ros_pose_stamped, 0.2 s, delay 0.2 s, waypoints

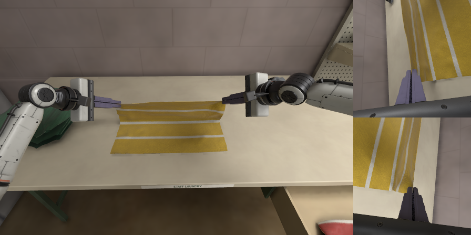R 698 -189 965, 70 39 -61, 65 1 76, 2. L 693 231 951, 68 -44 -58, -66 -2 -75, 2. Base. Head 0 40. Camera 155 0 1334, 77 0 -64, 0 -100 0
right_pose: {position: {x: 0.6976, y: -0.1892, z: 0.9646}, orientation: {x: 0.568, y: 0.693, z: 0.413, w: 0.163}}
right_gripper: {position: 0.0019}
left_pose: {position: {x: 0.6930, y: 0.2309, z: 0.9512}, orientation: {x: -0.567, y: 0.687, z: -0.433, w: 0.140}}
left_gripper: {position: 0.0021}
base: {forward: 0.0000, left: 0.0000, turn_left: 0.000}
head: {pan: 0.000, tilt: 0.696}

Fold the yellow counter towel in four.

right_pose: {position: {x: 0.6620, y: -0.1892, z: 0.9367}, orientation: {x: 0.568, y: 0.694, z: 0.412, w: 0.160}}
right_gripper: {position: 0.0039}
left_pose: {position: {x: 0.6659, y: 0.2304, z: 0.9283}, orientation: {x: -0.567, y: 0.687, z: -0.433, w: 0.139}}
left_gripper: {position: 0.0040}
base: {forward: 0.0005, left: 0.0000, turn_left: 0.000}
head: {pan: 0.000, tilt: 0.695}
